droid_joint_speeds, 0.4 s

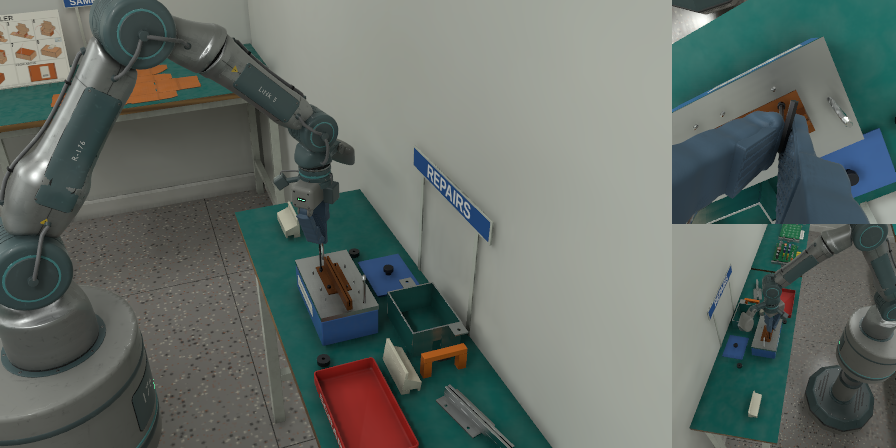R joints -24 30 104 1 45 56, 520 217 166, 0 1 -100, 54 84 1, 3. Torso joints 195. Base. Camera 438 -901 898, 9 84 -53, 99 -13 -3

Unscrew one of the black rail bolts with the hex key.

[0.02, -0.01, 0.00, 0.01, 0.01, -2.24, 1.00, 0.000, 0.000, 0.000, 0.000]
